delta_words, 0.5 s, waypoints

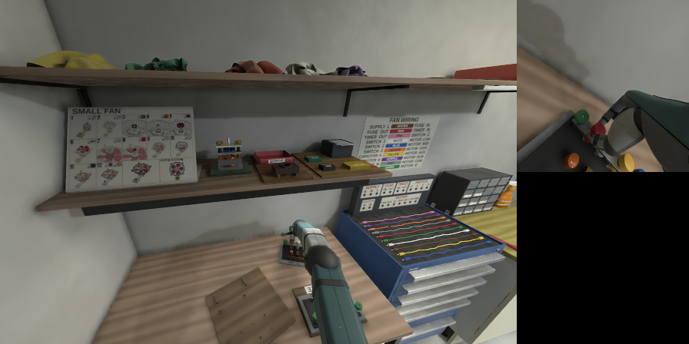R 205 801 814, 0 100 1, 6 -1 100, 7, tips 14 31 123, 16 63 125, 7 45 63. Base. Camera 872, 0 39 92, 100 0 0

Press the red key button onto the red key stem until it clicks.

R left 1 down 1 near 2 tipnear 1 close 7t505534484i506466483m500500500 B500500500
